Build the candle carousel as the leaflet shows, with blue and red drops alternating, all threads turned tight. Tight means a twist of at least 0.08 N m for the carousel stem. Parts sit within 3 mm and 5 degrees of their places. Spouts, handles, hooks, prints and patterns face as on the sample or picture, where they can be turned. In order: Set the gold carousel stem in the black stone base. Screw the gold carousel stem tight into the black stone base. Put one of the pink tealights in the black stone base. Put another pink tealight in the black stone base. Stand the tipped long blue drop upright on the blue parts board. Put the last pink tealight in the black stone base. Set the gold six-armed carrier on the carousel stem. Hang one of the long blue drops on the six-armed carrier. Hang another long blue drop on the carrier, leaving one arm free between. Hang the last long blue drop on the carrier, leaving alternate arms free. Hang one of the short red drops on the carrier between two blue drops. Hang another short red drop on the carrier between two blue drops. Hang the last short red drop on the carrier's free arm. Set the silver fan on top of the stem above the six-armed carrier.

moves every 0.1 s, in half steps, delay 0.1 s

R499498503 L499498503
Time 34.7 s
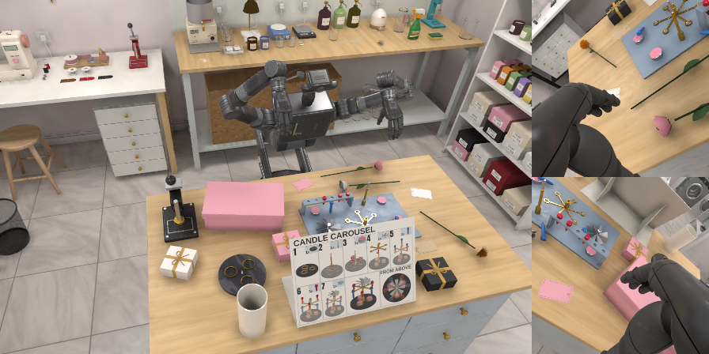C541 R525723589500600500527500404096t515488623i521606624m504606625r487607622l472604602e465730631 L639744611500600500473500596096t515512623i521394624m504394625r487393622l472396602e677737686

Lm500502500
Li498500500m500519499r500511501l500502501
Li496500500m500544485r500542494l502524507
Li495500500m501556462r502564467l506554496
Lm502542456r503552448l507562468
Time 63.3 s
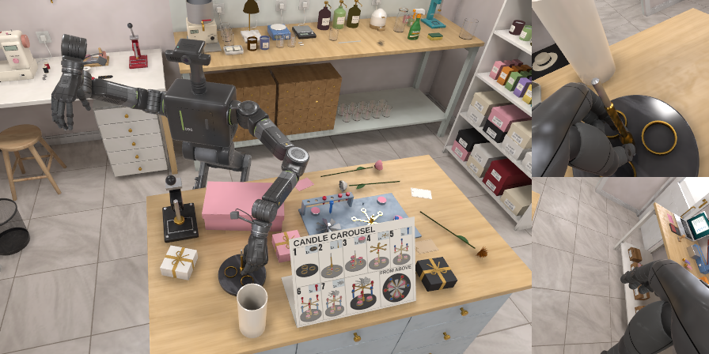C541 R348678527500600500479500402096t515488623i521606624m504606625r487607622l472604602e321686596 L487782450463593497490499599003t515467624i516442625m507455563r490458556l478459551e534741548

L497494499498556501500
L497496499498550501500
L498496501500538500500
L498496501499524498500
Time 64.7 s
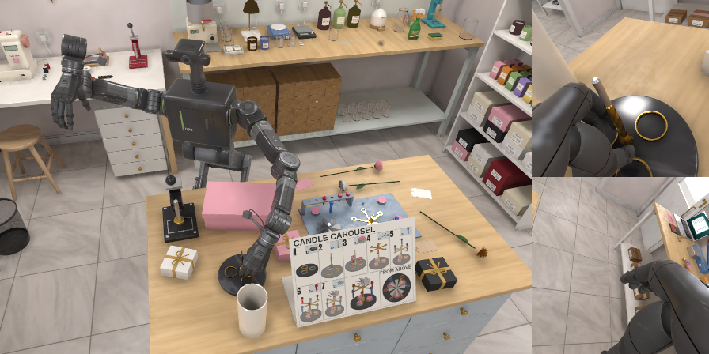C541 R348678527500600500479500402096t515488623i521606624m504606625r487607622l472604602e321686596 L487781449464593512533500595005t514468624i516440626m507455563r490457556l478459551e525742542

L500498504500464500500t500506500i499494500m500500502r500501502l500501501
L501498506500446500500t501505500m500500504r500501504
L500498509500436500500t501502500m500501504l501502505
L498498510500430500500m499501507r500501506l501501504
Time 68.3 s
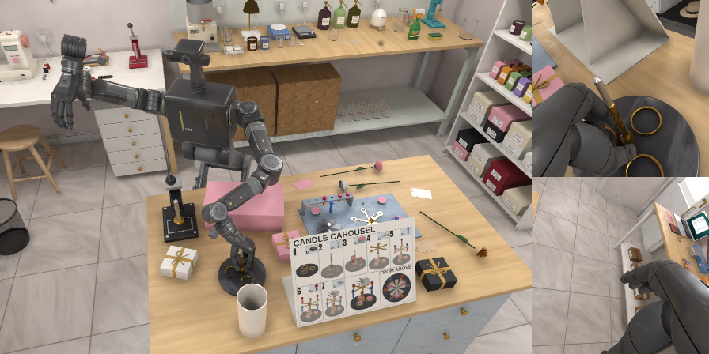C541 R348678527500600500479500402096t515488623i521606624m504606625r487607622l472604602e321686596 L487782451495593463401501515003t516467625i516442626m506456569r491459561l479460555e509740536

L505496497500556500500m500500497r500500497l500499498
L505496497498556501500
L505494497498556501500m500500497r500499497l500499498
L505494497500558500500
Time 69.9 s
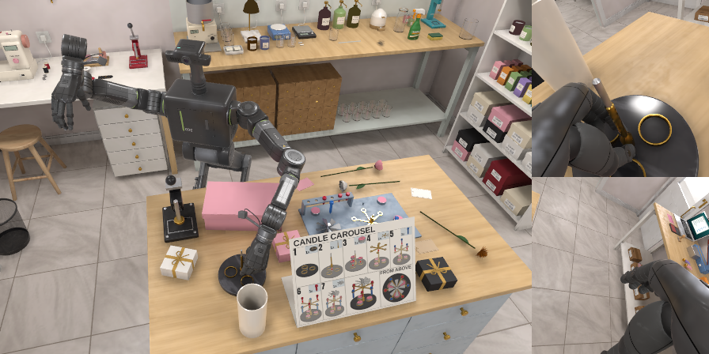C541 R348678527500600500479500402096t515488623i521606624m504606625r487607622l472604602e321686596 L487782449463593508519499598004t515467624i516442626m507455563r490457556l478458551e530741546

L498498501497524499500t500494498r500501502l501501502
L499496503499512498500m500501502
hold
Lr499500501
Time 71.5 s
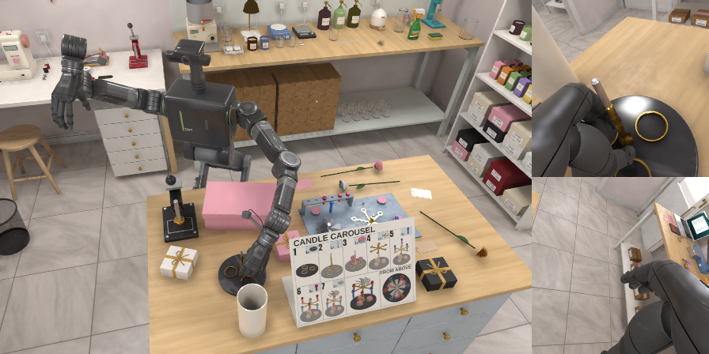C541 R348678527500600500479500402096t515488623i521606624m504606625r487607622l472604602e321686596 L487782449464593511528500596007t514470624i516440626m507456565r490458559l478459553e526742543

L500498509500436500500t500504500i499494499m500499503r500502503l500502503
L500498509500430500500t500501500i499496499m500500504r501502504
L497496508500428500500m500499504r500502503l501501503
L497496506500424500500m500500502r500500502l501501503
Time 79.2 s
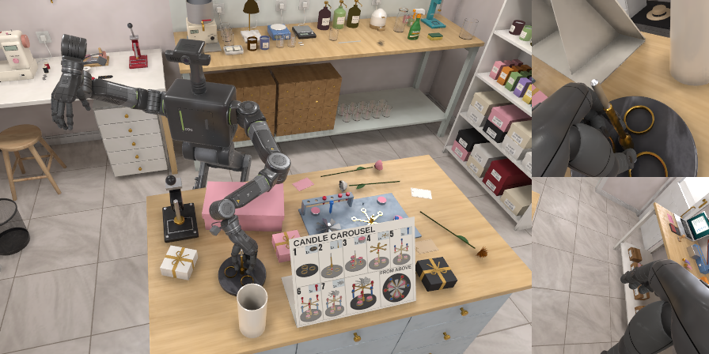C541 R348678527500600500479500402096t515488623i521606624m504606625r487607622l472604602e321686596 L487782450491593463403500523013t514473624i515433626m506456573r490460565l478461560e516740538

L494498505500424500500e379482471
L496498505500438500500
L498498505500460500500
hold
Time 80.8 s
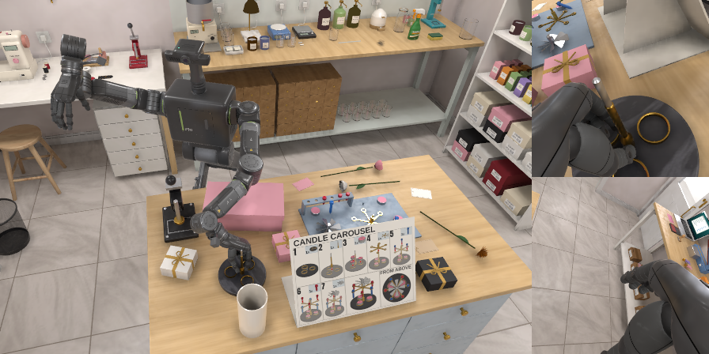C541 R347678527500600500479500402096t515488623i521606624m504606625r487607622l472604602e321686596 L486782451510593464403500474005t515469625i516441626m506456574r490460566l479461560e490738532

L505498504501550502500t500486496i502513495l501500497
L506496503500554500500m500500497r500500497
L505496502500556500500t499486496i502513495m500500497r500500497l501499497
L504496500500556500500m500500497
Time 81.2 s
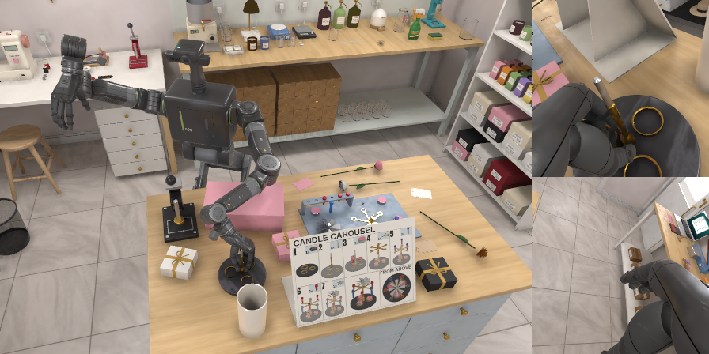C541 R348678527500600500479500402096t515488623i521606624m504606625r487607622l472604602e321686596 L487782451497593463400500509003t516468624i516443626m506456571r490460563l479461557e507740535

L504496500500556500500t499488496i502511496m500500497r500500497e568496526
L504496500500556500500t500490497i502510497m500500497r500500497l500500498
L504496498498556501500t500492498i502509497m500500497l500500498
L505494497498556501500t500490497i502511496m500500497r500499497l500500498
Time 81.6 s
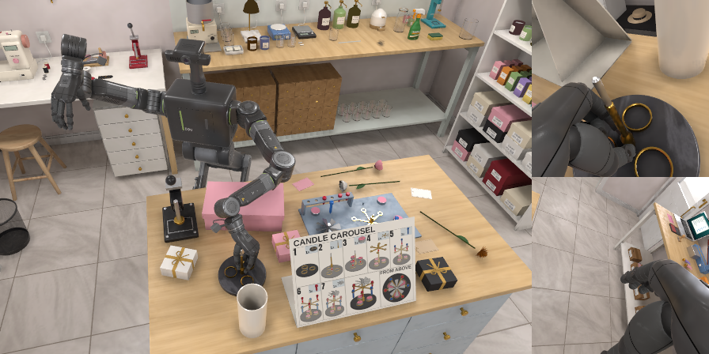C541 R348678527500600500479500402096t515488623i521606624m504606625r487607622l472604602e321686596 L487782451483593468412500548003t515467624i516442626m507456567r490460559l479460554e521740540

L505494497500556500500i502512496m500500497l500499498
L503494496500556500500m500500497
L503494496499556503500t500488497i501513496m500499498r500499499e533494521
L503494496499556503500l500499499
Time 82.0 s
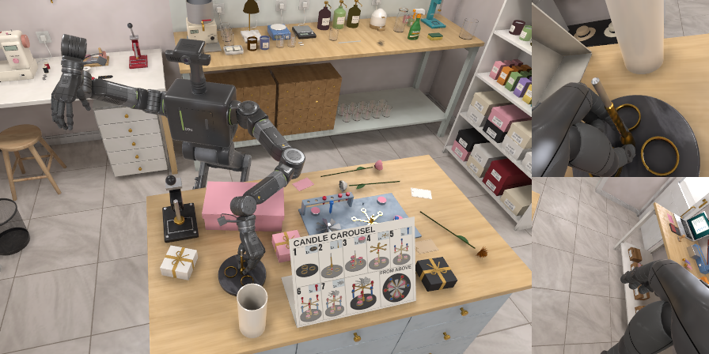C541 R348678527500600500479500402096t515488623i521606624m504606625r487607622l472604602e321686596 L487782450471593477438500579003t515467624i516442626m507456564r490459557l479459552e531740546

L503494496500556500500t501488496r499499499
L500496496500556500500t501486496i502513495r499499499
L498496496500556500500
L497496499497556499500t502486496
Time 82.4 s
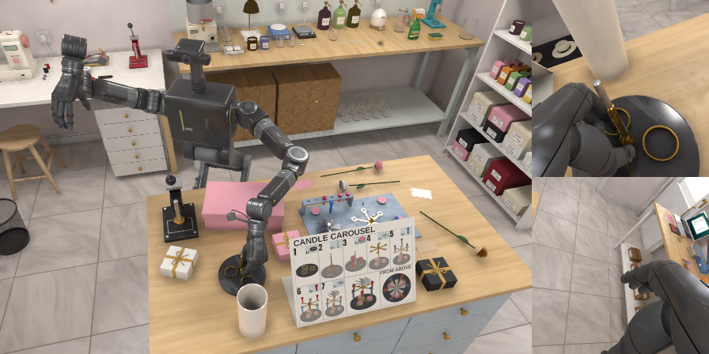C541 R348678527500600500479500402096t515488623i521606624m504606625r487607622l472604602e321686596 L487782450464593491474499597004t514468624i516443626m507455563r490458556l478459551e535740548

L496496500497556499500
L496496500500556500500
L496498500500554500500
L496498500498548501500
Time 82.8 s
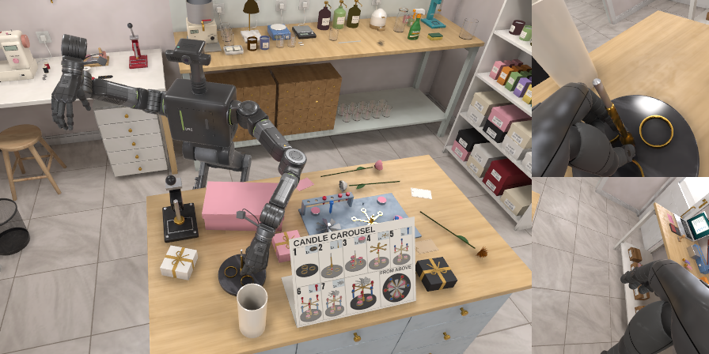C541 R348678527500600500479500402096t515488623i521606624m504606625r487607622l472604602e321686596 L487782449463593506513499599003t515467624i516442626m507455563r490458556l478459551e531741546

L498498501498536501500
L499498503499518498500
L499498503499506498500
hold
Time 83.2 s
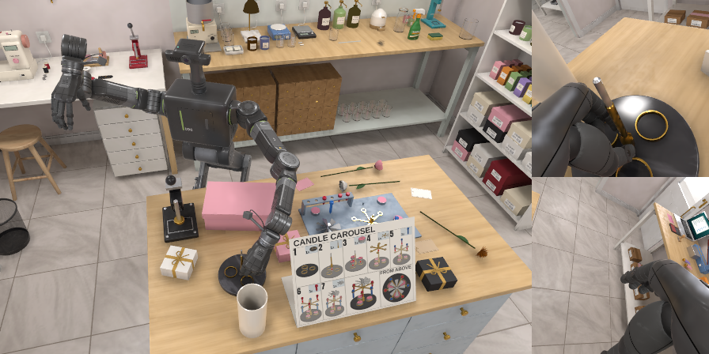C541 R348678527500600500479500402096t515488623i521606624m504606625r487607622l472604602e321686596 L487782449465593513534500594003t515467624i516443626m507455563r490458556l478459551e524742542

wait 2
Lt501493498i501507498
L497498504500498500500t499500500i500500501
Lt500501500i500499500
L500498504500496500500t500502500i500499500
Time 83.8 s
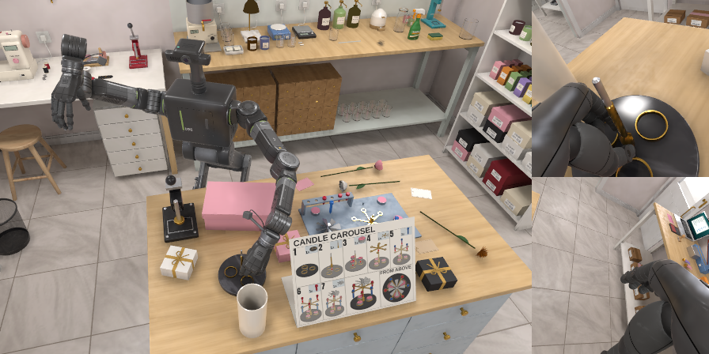C541 R348678527500600500479500402096t515488623i521606624m504606625r487607622l472604602e321686596 L487782449464593513533500594004t515468625i516442626m507455563r490458556l478459551e524742542

L500498504500484500500t501502500i500498499
L500498504500466500500t501503500i500498499e538496521
L501496506500448500500t500505500i499492499m500502503r500500503l500500502
L502496508500436500500t500503500i499493500m500501504r500501504l500501503
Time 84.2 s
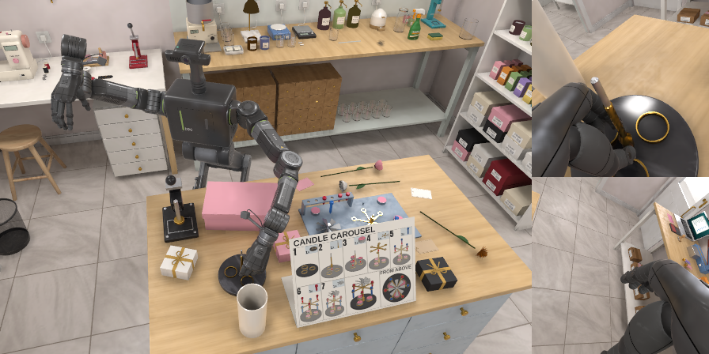C541 R348678527500600500479500402096t515488623i521606624m504606625r487607622l472604602e321686596 L487782449463593508521500598008t515470625i516440626m507455563r490458556l478459551e529742545

L498496510500430500500i499495500m500501507r501503504l501502506
L497496508500428500500i500499500r500501505
L497496506500424500500m500500503l500500503
L498498505500420500500i500501500m500500502r500500504l500500502
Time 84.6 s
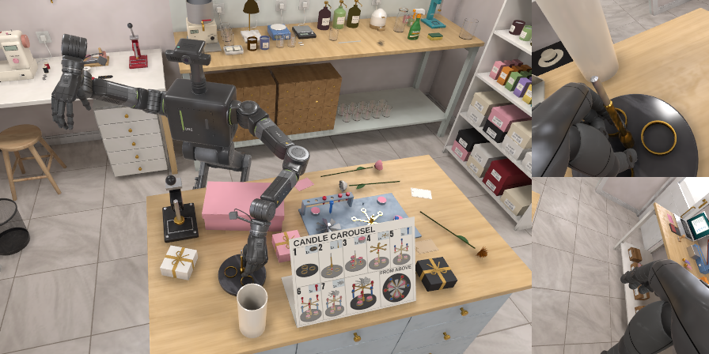C541 R348678527500600500479500402096t515488623i521606624m504606625r487607622l472604602e321686596 L487782450464593491474500597013t515473625i515433626m507456569r490460561l479461556e535739549

L496496505498414501500m499500502r500500502l500500502
L494496505498410501500r500500502
L494496505500410500500m500500502r500500502
L494496505502410499500m500500502
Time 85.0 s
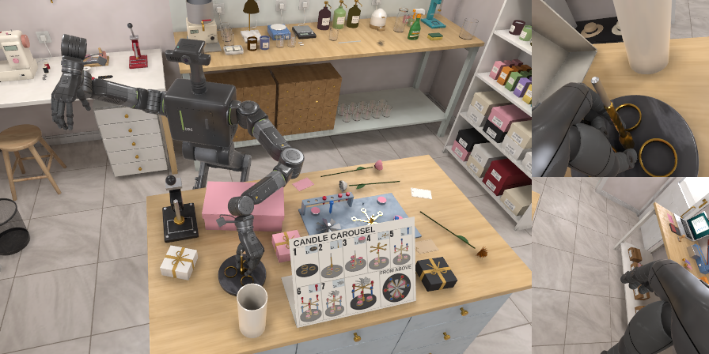C541 R348678527500600500479500402096t515488623i521606624m504606625r487607622l472604602e321686596 L487782450475593471424500565013t515473625i515433626m506456572r490460565l478460559e528740544

L494498505502410499500m500500502
L492498506502412499500m500500502e382492460
L493498504500416500500e371486466
L493496504500430500500e380484477
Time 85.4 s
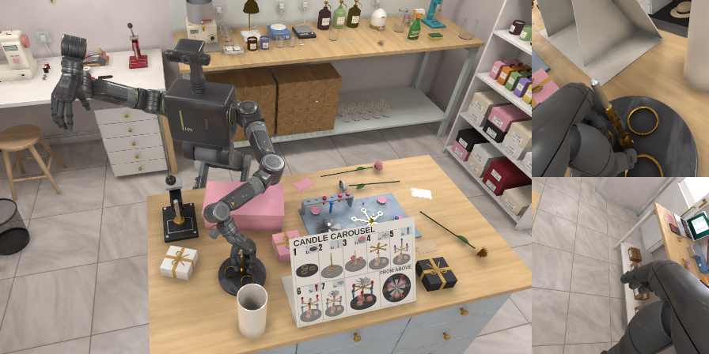C541 R348678527500600500479500402096t515488623i521606624m504606625r487607622l472604602e321686596 L487782450497593462400500508013t515473625i515433626m506457574r490460566l478460559e508740535

L496498505502448499500
L500498504502472499500
hold
hold
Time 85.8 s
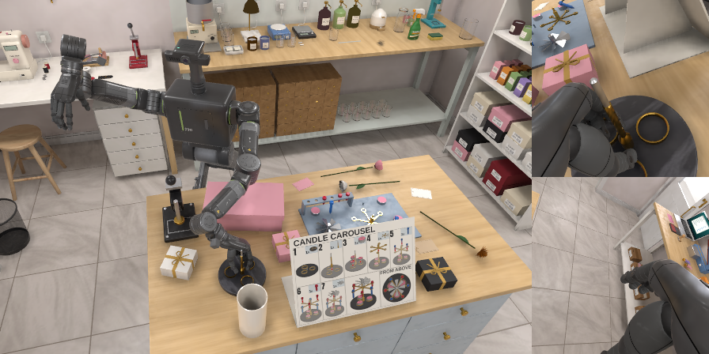C541 R347678527500600500479500402096t515488623i521606624m504606625r487607622l472604602e321686596 L486782451512593465405500470013t515473625i515433626m506457574r490460566l478460559e487737532

hold
hold
L501500502498498501500t500494500i500506500
L502500504
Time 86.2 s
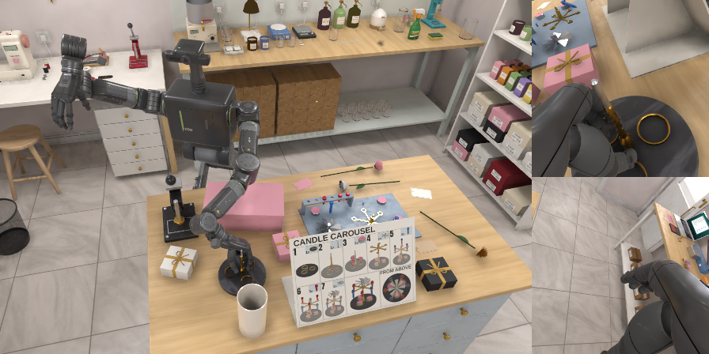C541 R348678527500600500479500402096t515488623i521606624m504606625r487607622l472604602e321686596 L486782451512593465405500469013t515473625i515433626m506457574r490460566l478460559e487737532

Lt500494500i500506500
Lt500495500i501506500
L503498505500502500500t500500499i501506500
hold
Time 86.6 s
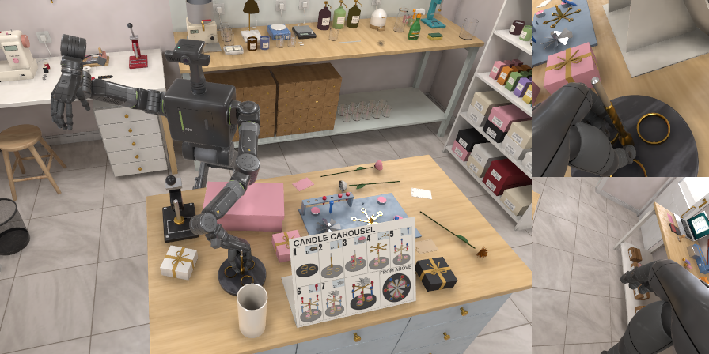C541 R347678527500600500479500402096t515488623i521606624m504606625r487607622l472604602e321686596 L486782451512593464405500468005t515468625i515440626m506457574r490460566l478460559e487737532

L503498505500512500500t501492498i501505498m500500499r500500499
L502498504500524500500t501485496i501508496m500500497r500500497l501500498
L505498504501538502500t501485496i502510496
L506496503501550502500t500491498i501507498m500500497r500500497l501499497
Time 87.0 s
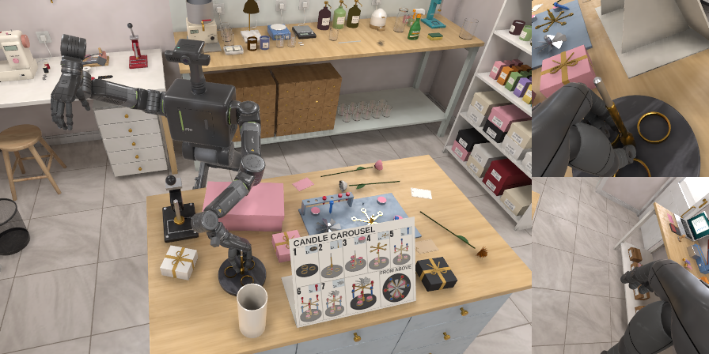C541 R348678527500600500479500402096t515488623i521606624m504606625r487607622l472604602e321686596 L486782451509593463403500477003t515468624i516442626m506457573r490460565l478460559e494739533

L508496503500556500500t500491498i501508498m500500497r500500497
L507496501500556500500t500489497i501510497m500500497r500500497l500500498
L504496500500556500500t501487496i502511496m500500497r500500497l500500498e571496524
L504496500500556500500t500486496i502512496m500500497r500500497l500500498
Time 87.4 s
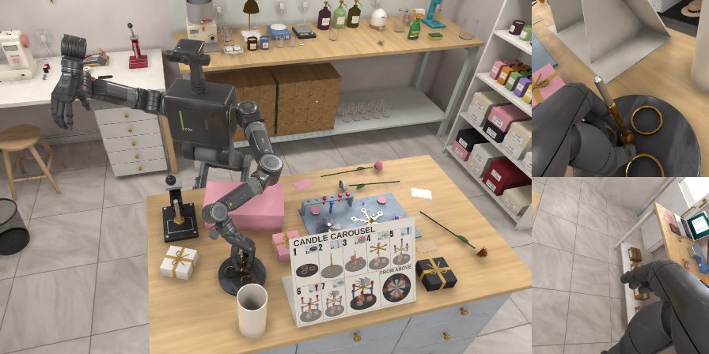C541 R348678527500600500479500402096t515488623i521606624m504606625r487607622l472604602e321686596 L487782451495593463401500514003t516467625i516442626m507456570r490460561l479460556e511741536

L505496497498556501500i502512495m500500497l500499498
L505494497498556501500t500490497i501509497m500500497r500499497l500499498
L505494497500556500500t501491498i501507498m500500497l500499498
L504494495500556500500t501493498i501506498m500499498
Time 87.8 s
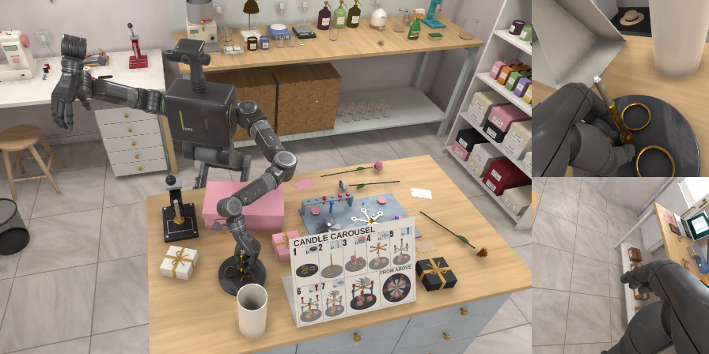C541 R348678527500600500479500402096t515488623i521606624m504606625r487607622l472604602e321686596 L487782451481593468415500552002t515467625i516443625m507456566r490460558l478459553e524740542

L504494495498554501500t501491497i501508497r499498499
L503494496499556503500t501489497i501509497m500499499e533496519
L503494496501556502500t502487497i502509497
L500494496500556500500t502487496i502511496m500500499
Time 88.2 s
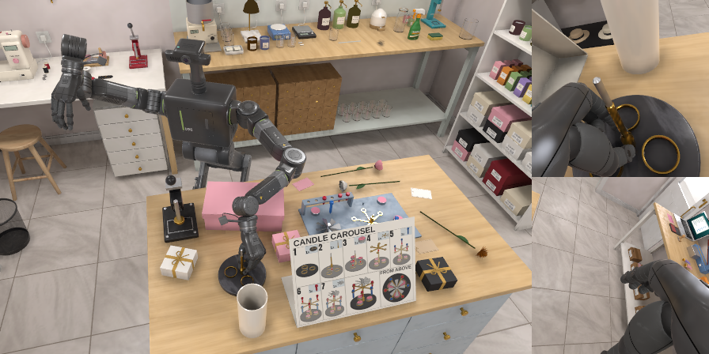C541 R348678527500600500479500402096t515488623i521606624m504606625r487607622l472604602e321686596 L487782450469593479442500582003t515467625i516442625m507455564r490458557l478458552e532740547

L500494496498556501500t502485495i502512495r500499499l500500499
L498494496498556501500
L496494497498556501500i502512496
L496494500499556498500t502486496
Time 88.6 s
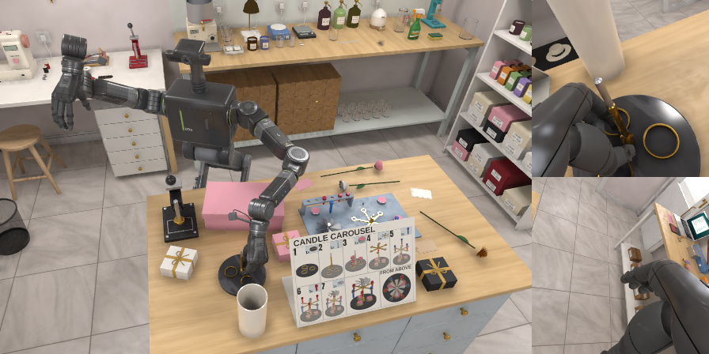C541 R348678527500600500479500402096t515488623i521606624m504606625r487607622l472604602e321686596 L488782450463593493479499598003t515467624i516443625m507455563r490457556l478458551e535740549

L496496500499556498500
L496496500500556500500t503488496i502510496
L496498500498548501500t502493498i501507498
L496498502498534501500t502491497i501508497
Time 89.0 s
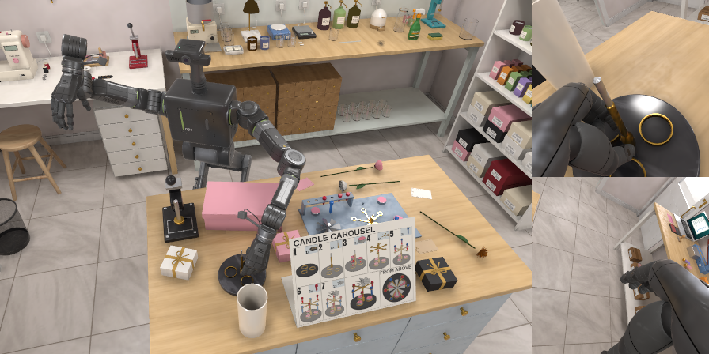C541 R348678527500600500479500402096t515488623i521606624m504606625r487607622l472604602e321686596 L487782449463593508518499598002t515466624i516442626m507455563r490457556l478458551e529742545

L497496504500518500500t502490497i502510497
Lt502488496i502511496
Lt502490497i502510497
Lt502489497i502511496
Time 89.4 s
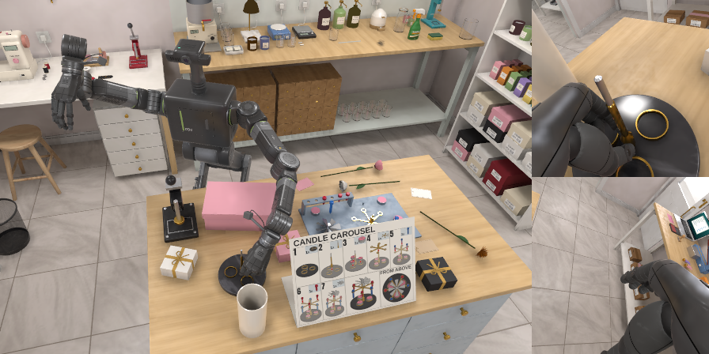C541 R348678527500600500479500402096t515488623i521606624m504606625r487607622l472604602e321686596 L487782449464592513534500594003t515466624i516442626m507455563r490457556l478458551e524742542

Lt502488497i502513496
Lt501494498i501507498
L497498504499498498500t500501500i499500500
Li500499500
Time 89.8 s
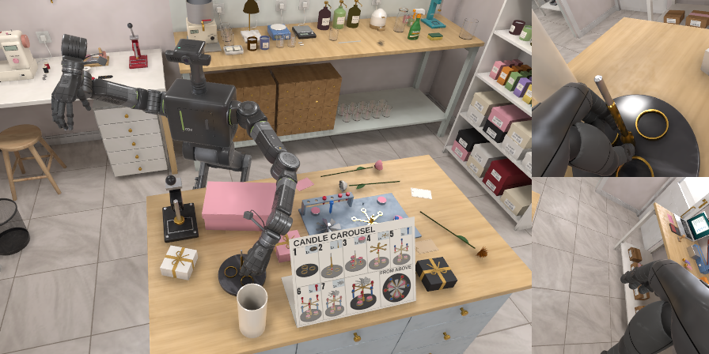C541 R348678527500600500479500402096t515488623i521606624m504606625r487607622l472604602e321686596 L487782449464592513534500594003t515466624i516442626m507455563r490457556l478458551e524742542

Lt500501500i500498500
L500498504500490500500t501502500i500498500
L498498505500474500500t501503500i500497500e531496516
L500498504502456499500t501506500i499494500m500502503r500502503l501501503
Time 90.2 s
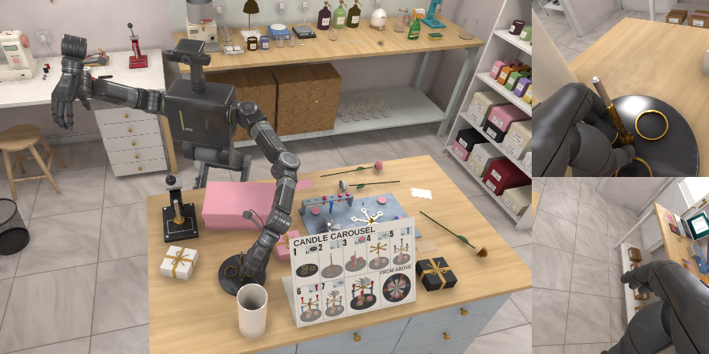C541 R348678527500600500479500402096t515488623i521606624m504606625r487607622l472604602e321686596 L487782449464593511531500595006t514469624i516439626m507455563r490457556l478458551e525742543

L501496506502442499500t500504500m500502504r500501503
L500498509500432500500t500502500m500501507r500502507l501502506
L497498508498430501500r500500504
L497498506498426501500r500501503
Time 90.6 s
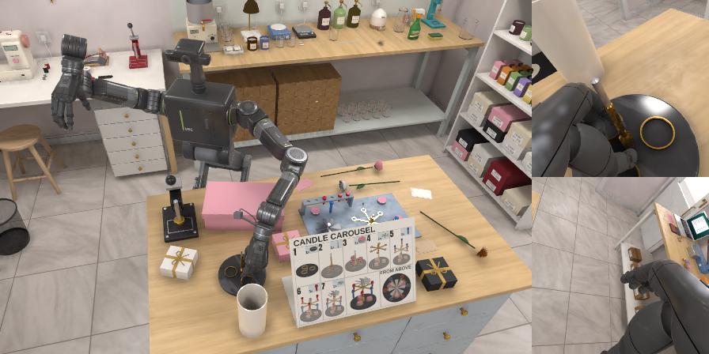C541 R348678527500600500479500402096t515488623i521606624m504606625r487607622l472604602e321686596 L487782450463593498493499600013t515473624i515434626m507457567r490458560l478460554e534740548

L498496505500422500500m499500502r500500502l500500502
L499496507500416500500m499500502r500500502l500500502
L497496506500412500500m500500502r500500502
L495496507500410500500m500500502r500500502
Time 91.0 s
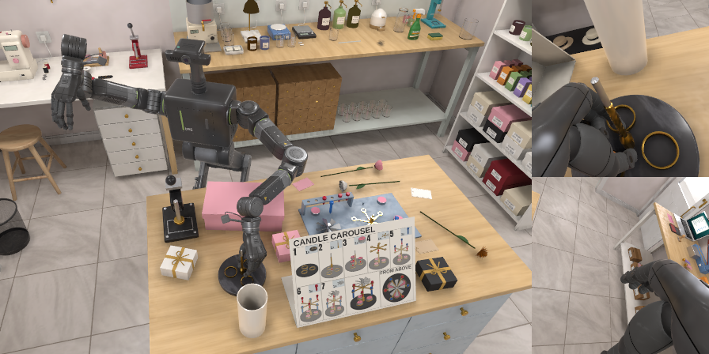C541 R348678527500600500479500402096t515488623i521606624m504606625r487607622l472604602e321686596 L487782450470593478442500581013t515473624i515433626m506457571r490459564l478461558e532739547

L494496505500410500500m500500502l501500501
L494498505500410500500m500499502r500501501e402498454
L494498505502412499500r500501501e389492456
L493498504502412499500e375488464
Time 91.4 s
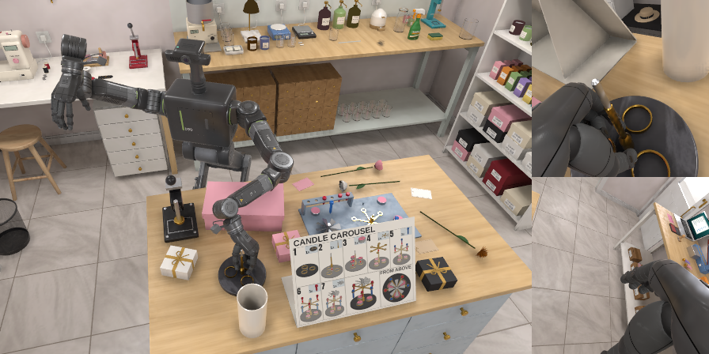C541 R348678527500600500479500402096t515488623i521606624m504606625r487607622l472604602e321686596 L487782450488592464405500531013t515473624i515433626m506457573r490459565l479461559e517740538

L491498505503422501500e371492473
L493498504500438500500e381488483
L498500505500460500500
L500496504500482500500
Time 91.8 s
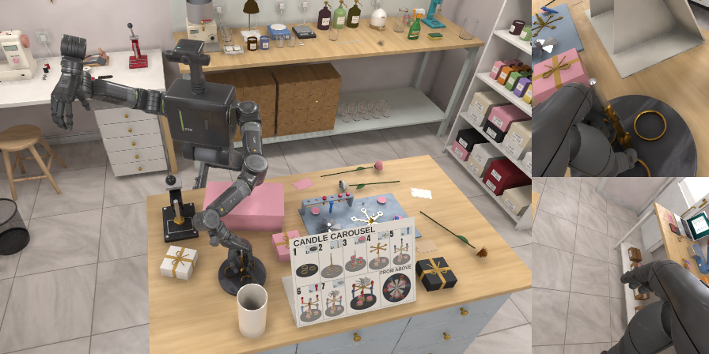C541 R348678527500600500479500402096t515488623i521606624m504606625r487607622l472604602e321686596 L486782450508593464403500477013t515473624i515433626m506456574r490460566l479461560e492738533

hold
hold
L504500503
hold
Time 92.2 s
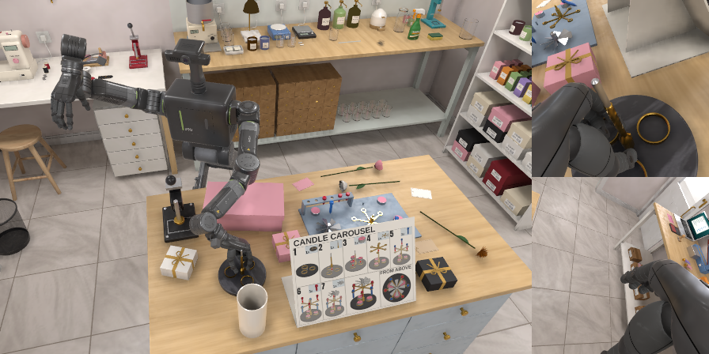C541 R348678527500600500479500402096t515488623i521606624m504606625r487607622l472604602e321686596 L486782451511593464405500469013t515473624i515433626m506456574r490460566l479461560e487737532

Lt500497500i500505500
L501498502500498500500t500495500i501507500
L504498503t500495500i501507500
Lt500495500i501508500
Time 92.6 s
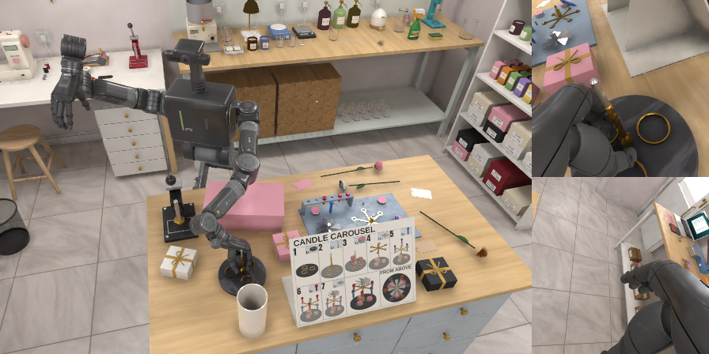C541 R348678527500600500479500402096t515488623i521606624m504606625r487607622l472604602e321686596 L486782451512593465405500468009t515471624i515437626m506456574r490460566l479461560e487737532

L502498504500502500500t500498500i501507500
Li500505499
L500498504500502500500t501494498i501507497m500500499r500500499
L501498506500512500500t501488496i502511495m500500497r500500497l500500498
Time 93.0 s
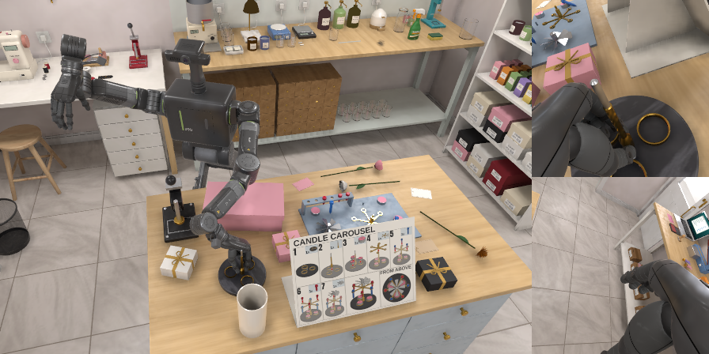C541 R348678527500600500479500402096t515488623i521606624m504606625r487607622l472604602e321686596 L486782451512593465405500469005t515469625i516442627m506456574r490460566l479461560e487737532

L503498505500524500500t501485495i502514494
L505496504500538500500i502514495m500500497r500500497l501500497
L505496504500548500500m500500497r500500497
L505496504500554500500m500500497l501499498
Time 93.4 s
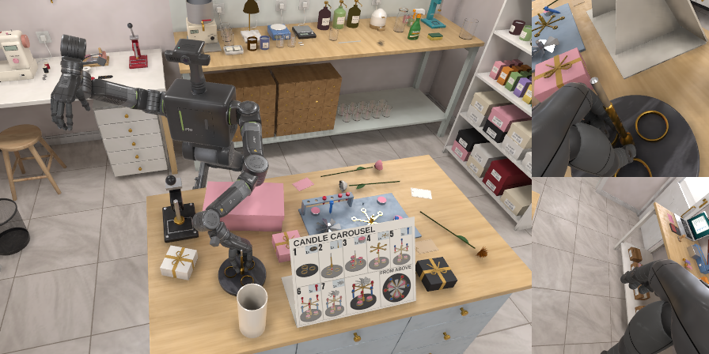C541 R348678527500600500479500402096t515488623i521606624m504606625r487607622l472604602e321686596 L486782451506593463401500484003t516468624i516443625m506456571r490460563l479461557e497739533

L505496504498558501500m500500497r500500497l500500498
L505494502499558503500e577498523
L504494500501558502500t498487496m500500497r500499497l500500498
L504494500500558500500
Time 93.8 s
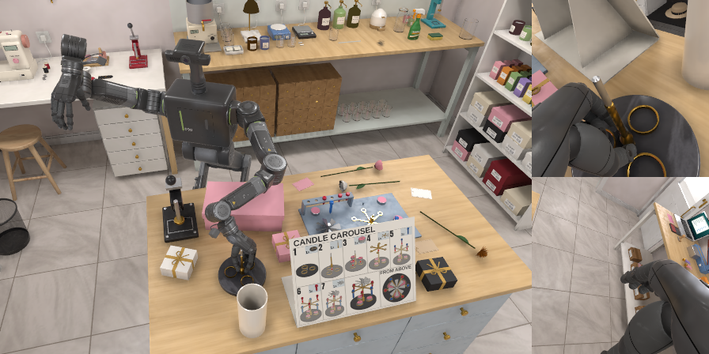C541 R348678527500600500479500402096t515488623i521606624m504606625r487607622l472604602e321686596 L487782451491593464403500524003t517468624i516443626m507456568r490460560l479461555e514740538

L504494500500556500500m500500497r500499497l500499498
L504494500498556501500
L504494498498556501500m500500497r500499498l500499498
L504492498500558500500e543490525
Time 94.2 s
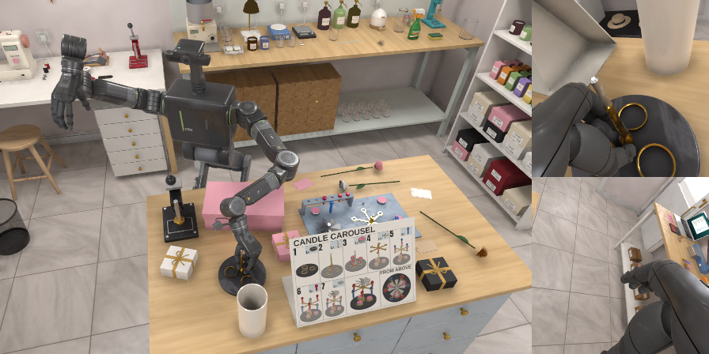C541 R348678527500600500479500402096t515488623i521606624m504606625r487607622l472604602e321686596 L487782450478593470420500560003t516468624i516443626m507456565r490459557l479460552e526740543

L505492497501558502500
L503494496501556502500m500499499r499498499l500499499
L503494496498556501500
L503494496498556501500
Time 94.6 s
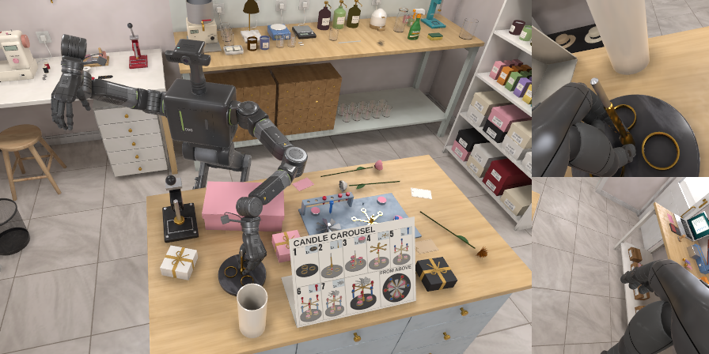C541 R348678527500600500479500402096t515488623i521606624m504606625r487607622l472604602e321686596 L487782450468593482451499587003t515467624i516443626m507455563r490458556l478459551e534739548

L501494497499556503500
L499494498501556502500
L499494498500556500500
L497494499498558501500
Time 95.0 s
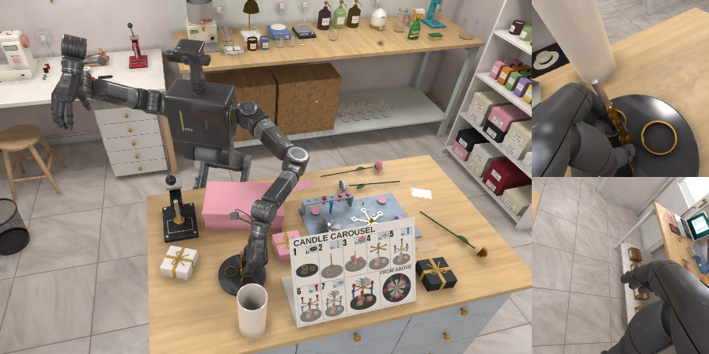C541 R348678527500600500479500402096t515488623i521606624m504606625r487607622l472604602e321686596 L487782450463593497489499599003t515467624i516442626m507455562r490457555l478458551e534740548

L497496499498556501500
L498496501498546501500
L500496500498534501500
L501496502500518500500
